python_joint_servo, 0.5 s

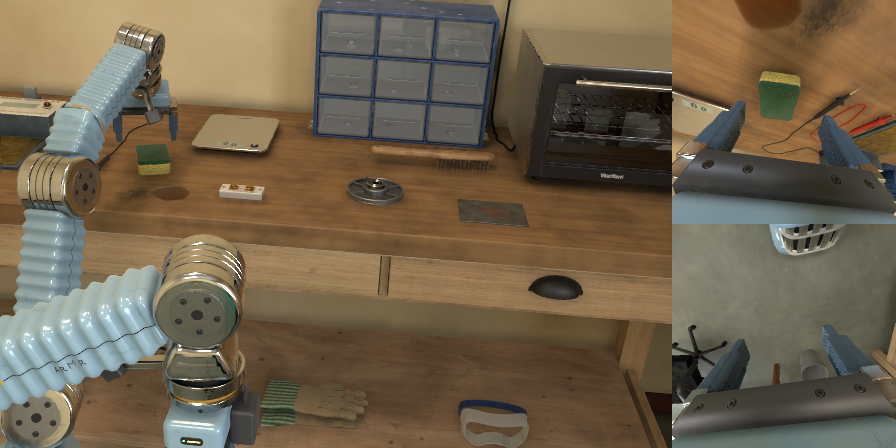R joints -54 16 -43 59 -10 114 8, 425 -202 957, 0 0 -100, 0 100 0, 94. L joints 15 -1 -60 49 -19 89 26, 86 723 955, -13 43 -89, -96 -29 0, 94. Torso joints 250. Camera 563 -741 1520, -5 89 -45, 100 8 5
right.servo_j([-0.949, 0.276, -0.757, 1.023, -0.168, 1.983, 0.142])
right.gripper.move(0.094)
left.servo_j([0.262, -0.022, -1.041, 0.848, -0.332, 1.548, 0.456])
left.gripper.move(0.094)
torso.move(0.250)

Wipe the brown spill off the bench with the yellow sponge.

right.servo_j([-0.950, 0.274, -0.757, 1.024, -0.169, 1.983, 0.143])
left.servo_j([0.447, 0.130, -1.163, 0.934, -0.045, 1.359, 0.389])
